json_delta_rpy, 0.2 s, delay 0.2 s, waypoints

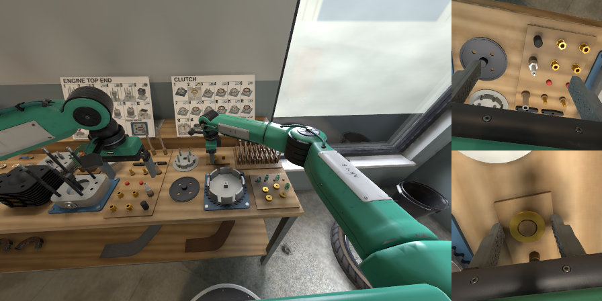R 707 24 19, 0 0 -100, 100 -2 0, 60. L 452 252 202, 1 0 -100, 2 100 0, 110. Base. Camera 140 -4 547, 76 -5 -65, -7 -100 0

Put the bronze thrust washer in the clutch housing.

{"right": {"position": {"x": 0.1, "y": 0.6, "z": 1.1}, "rotation": {"roll": -0.1, "pitch": 0.1, "yaw": 0.8}, "grip": 0.27}, "left": {"position": {"x": 0.2, "y": 1.0, "z": -1.0}}, "base": {"forward": 0.5, "left": -0.6, "turn_left": 0.0}}
